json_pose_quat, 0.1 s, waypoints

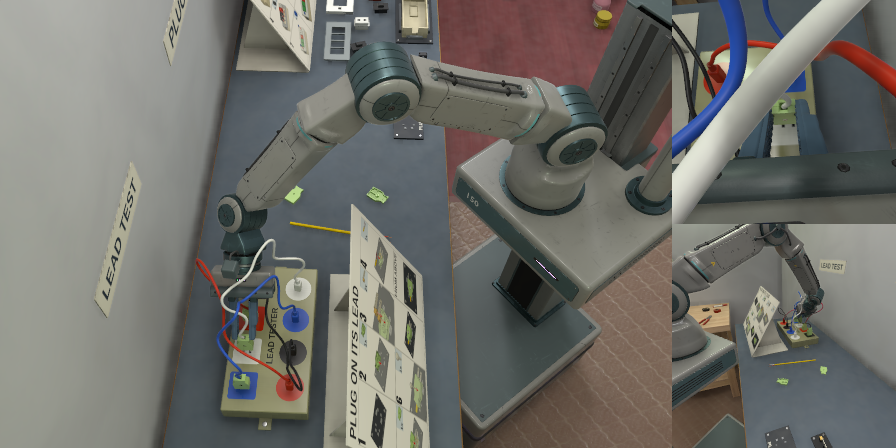R 687 -117 109, 44 55 -71, 78 -62 0, 20. Base. Camera 844 381 1238, -32 -44 -84, -80 60 -1
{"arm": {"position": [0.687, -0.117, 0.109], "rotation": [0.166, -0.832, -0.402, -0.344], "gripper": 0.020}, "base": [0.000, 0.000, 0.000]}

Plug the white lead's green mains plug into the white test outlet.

{"arm": {"position": [0.688, -0.120, 0.105], "gripper": 0.001}}
